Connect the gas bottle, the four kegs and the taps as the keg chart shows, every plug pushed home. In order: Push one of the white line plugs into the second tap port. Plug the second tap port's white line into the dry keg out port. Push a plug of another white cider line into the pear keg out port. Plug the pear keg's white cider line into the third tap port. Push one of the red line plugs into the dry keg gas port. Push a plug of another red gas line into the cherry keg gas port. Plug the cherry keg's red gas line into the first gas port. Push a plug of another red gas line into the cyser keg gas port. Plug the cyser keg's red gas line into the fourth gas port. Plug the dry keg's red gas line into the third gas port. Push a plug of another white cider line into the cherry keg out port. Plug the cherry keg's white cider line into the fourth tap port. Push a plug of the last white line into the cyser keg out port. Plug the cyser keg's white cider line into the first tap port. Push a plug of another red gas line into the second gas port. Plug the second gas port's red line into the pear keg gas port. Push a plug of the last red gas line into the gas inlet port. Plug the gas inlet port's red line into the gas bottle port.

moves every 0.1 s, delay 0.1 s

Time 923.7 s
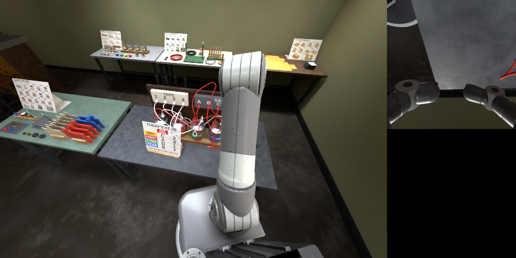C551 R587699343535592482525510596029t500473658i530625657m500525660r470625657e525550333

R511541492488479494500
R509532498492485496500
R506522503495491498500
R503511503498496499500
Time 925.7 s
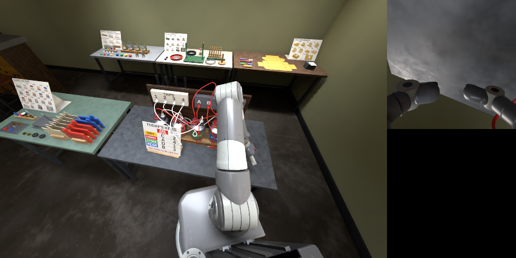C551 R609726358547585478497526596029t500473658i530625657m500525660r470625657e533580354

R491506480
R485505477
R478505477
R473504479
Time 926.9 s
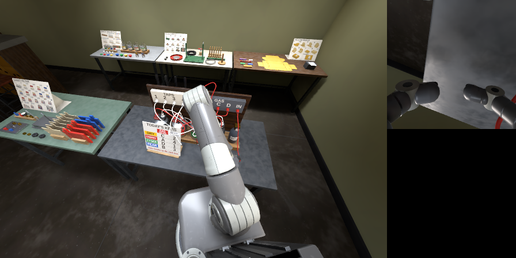C551 R576731336547585479497525597029t500473658i530625657m500525660r470625657e501582350

R478500492
R484500493
R490500497
R498499502i500500501
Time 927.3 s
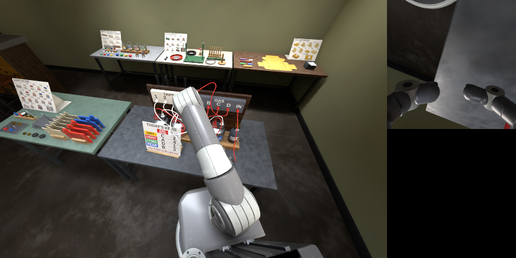C551 R566731332547585479497525597029t500473658i530624656m500525660r470625657e493581346

R504496507i500499501
R508488511i500499501
R508480511
R505473508
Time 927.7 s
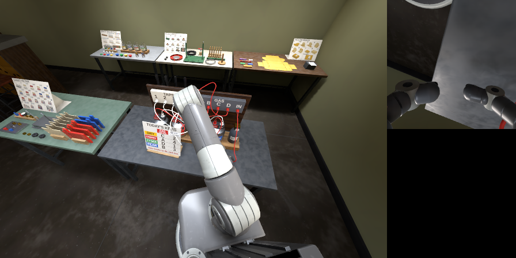C551 R567727335547586479497526597029t500473658i530624657m500525660r470625657e497575345

R502469503
R499471500
R497477499
R497487500i500501500
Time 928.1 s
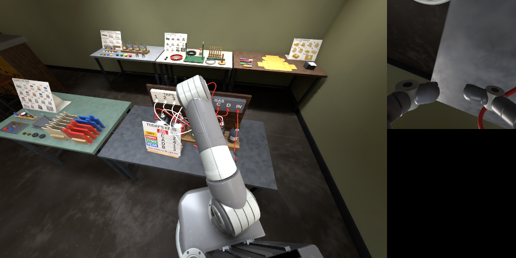C551 R568714337547586479497525597029t500473658i530624657m500525660r470625657e499563338

hold
hold
hold
hold
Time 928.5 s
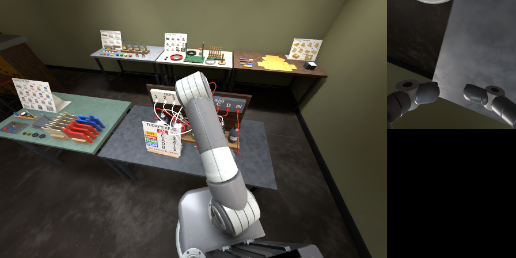C551 R567712337547586479497526597029t500473658i530625656m500525660r470625657e499562337

R500500499
hold
hold
hold
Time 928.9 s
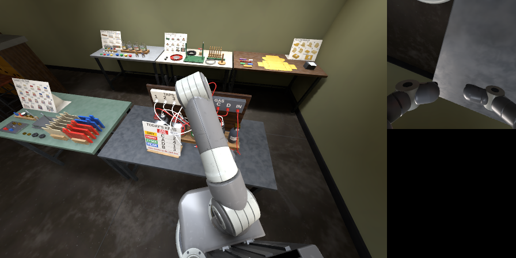C551 R567712336547585478497526597029t500473658i530625657m500525660r470625657e499562337

hold
hold
hold
R492495502
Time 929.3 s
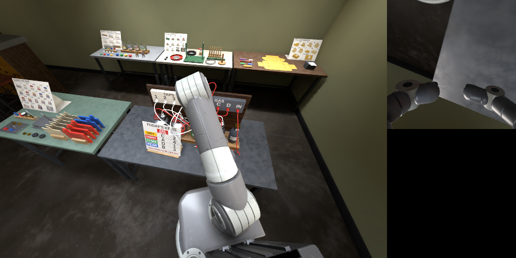C551 R567712336547585478497526597029t500473658i530625657m500525660r470625657e499562337

R481491505
R467497506499499503500
R456506506499500506500
R452512507499502509500
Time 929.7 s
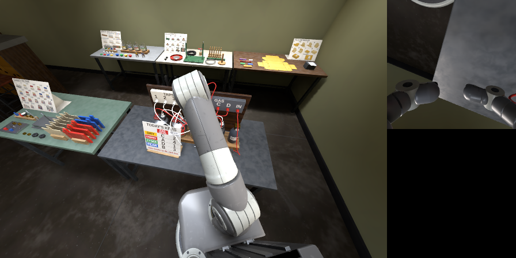C551 R559710338546586479496526597029t500473658i530625657m500525660r470625657e497559334

R450515509499502512500
R450514511500503515500
R451512514501505517500
R452510516501506519500
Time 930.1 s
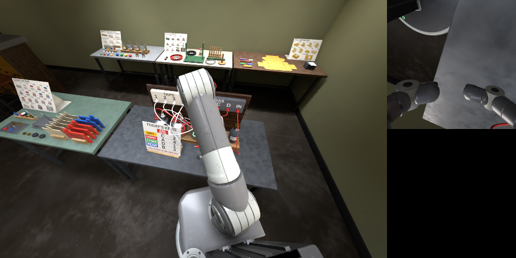C551 R534717343528593477495526597029t500473658i530625657m500525660r470625657e505557335

R452508516502506520500
R451506517503507521500
R451505516503508522500
R451507516504509522500
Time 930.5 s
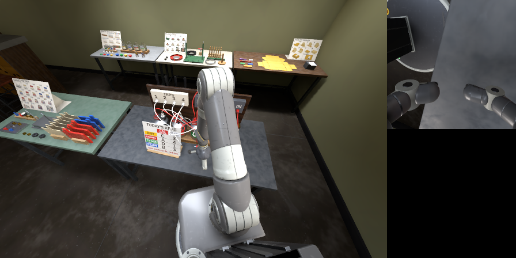C551 R514720349503598478497522597029t500473658i530625657m500525660r470625657e518557339

R453509515504509521500
R459510516503507516500
R468511517502504510500
R479510514
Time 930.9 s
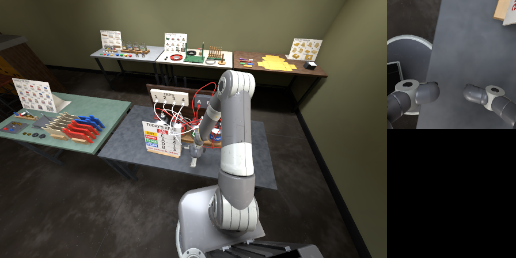C551 R493724356475595484503517598029t500473658i530625657m500525660r470625657e534564345

R489508510501501502500
R496504505
hold
hold
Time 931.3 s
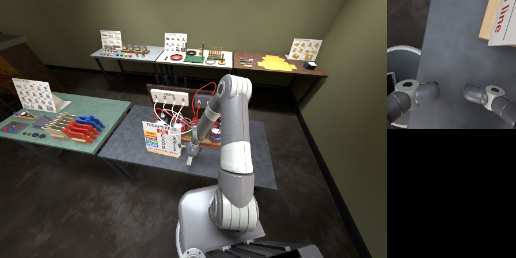C551 R487727361471595485504516599029t500473658i530625657m500525660r470625657e535569348

R500501500
R501501502
R505502512500501500500
R508505521
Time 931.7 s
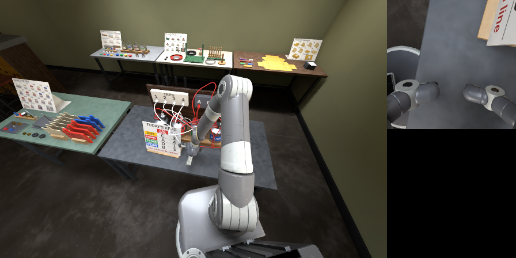C551 R488727361471595486504516599029t500473658i530625657m500525660r470625657e536570349

R509508522500501501500
R509509517
R508510510
R506511505
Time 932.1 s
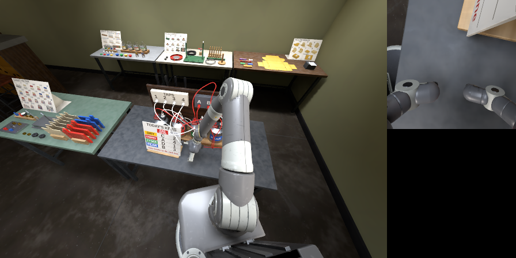C551 R491730369470594486505516599029t500473658i530625657m500525660r470625657e538574351

R503511501
R503509499
R503505497
R504502494r500499501
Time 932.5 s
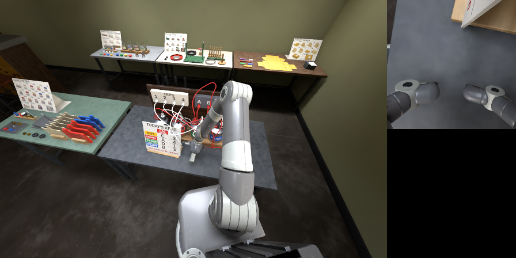C551 R493735370470594486505516599029t500473658i530625657m500525660r470625657e540578353

R505500489r500499500
R507500484r500499501
R509500479r500501499
R510500475r500502498
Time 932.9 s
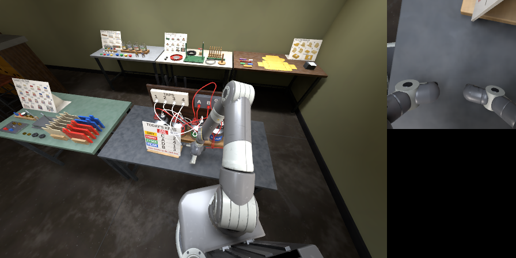C551 R496735366470594486505516599029t500473658i530625657m500525660r470622659e542578352

R509500472r500502498
R508500470r500502498
R507500469r500502498
R507500469r500503497
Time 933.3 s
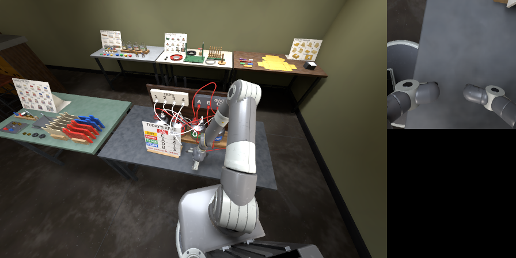C551 R499735354470594486505516599029t500473658i530625657m500525660r470623659e547576351

R506500470
R505500472r500503497
R504500474r500504496
R503500478r500502498
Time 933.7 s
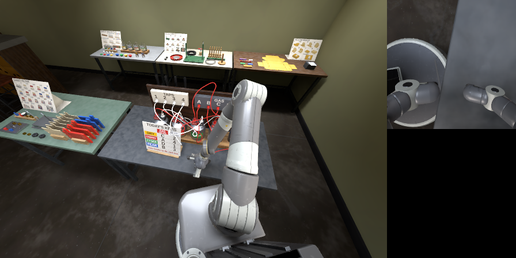C551 R502735341470594487505516599029t500473658i530625657m500525660r470622659e551575349

R502500485
R501500492r500504497
R499499501
R497496509r500502497
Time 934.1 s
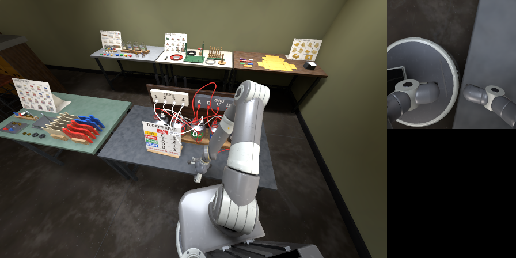C551 R503735334470594486505516599029t500473658i530625657m500525660r470624658e553576349

R497489514r500501499
R497481515
R499473511
R500468505r500499501
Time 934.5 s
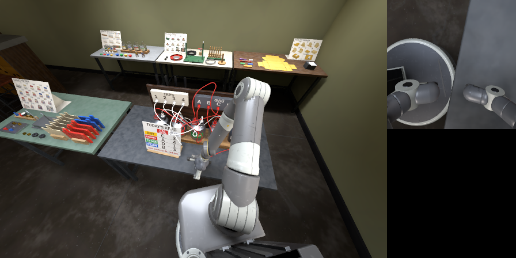C551 R502731339470594486505516599029t500473658i530625657m500525660r470625656e551571347

R502470500
R502477498
R502487499
hold
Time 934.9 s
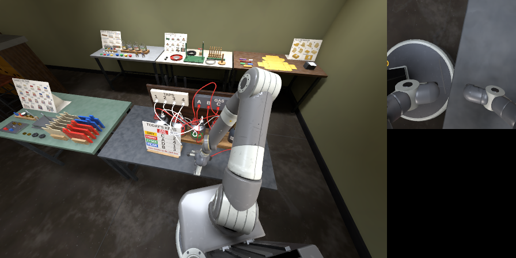C551 R502718340470594487505516599029t500473658i530625657m500525660r470625657e550558338

hold
hold
R501493503499505499500
R503486509497511497500
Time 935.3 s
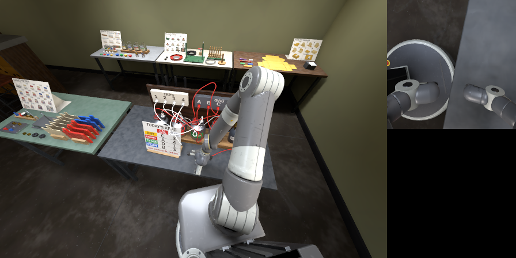C551 R502717340470594486506516598029t500473658i530625657m500525660r470625657e550556336

R503487516495519495500
R501492522493527493500
R500497525493530493500
R500500524493531493500
